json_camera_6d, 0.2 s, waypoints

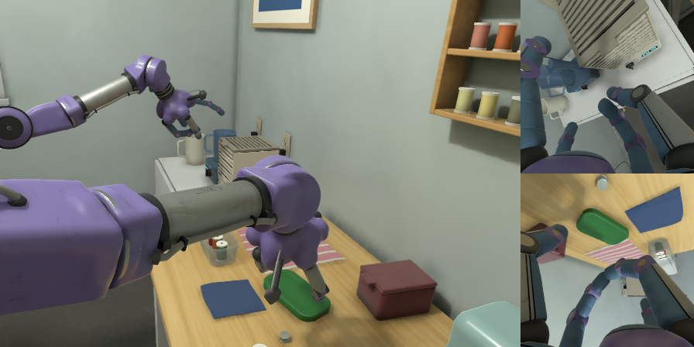R 58 159 750, 11 50 86, -53 -70 47, 180, tips 0 -90 179, 7 0 167, 0 109 179, -7 0 167. L -220 -137 1326, 38 61 70, 57 45 -69, 90, tips 0 12 179, 115 0 177, 0 -98 179, 5 0 155. Camera 576, 6 -94 -34
{"right": {"position": [0.058, 0.159, 0.750], "rotation": [-0.841, 0.508, -0.185, -0.529, -0.704, 0.473], "gripper": 0.180, "thumb": [0.000, -0.090, 0.179], "index": [0.007, 0.000, 0.167], "middle": [0.000, 0.109, 0.179], "ring": [-0.007, 0.000, 0.167]}, "left": {"position": [-0.220, -0.137, 1.326], "rotation": [0.731, -0.660, 0.173, 0.566, 0.445, -0.694], "gripper": 0.090, "thumb": [0.000, 0.012, 0.179], "index": [0.115, 0.000, 0.177], "middle": [0.000, -0.098, 0.179], "ring": [0.005, 0.000, 0.155]}}

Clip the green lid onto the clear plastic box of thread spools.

{"right": {"position": [0.067, 0.168, 0.756], "rotation": [-0.800, 0.593, -0.095, -0.574, -0.709, 0.409], "gripper": 0.180, "thumb": [0.000, -0.090, 0.179], "index": [-0.004, 0.000, 0.159], "middle": [0.000, 0.109, 0.179], "ring": [0.004, 0.000, 0.159]}, "left": {"position": [-0.234, -0.132, 1.356], "rotation": [0.649, -0.757, 0.071, 0.611, 0.463, -0.643], "gripper": 0.091, "thumb": [0.000, 0.013, 0.179], "index": [0.115, 0.000, 0.177], "middle": [0.000, -0.098, 0.179], "ring": [0.014, 0.000, 0.144]}}
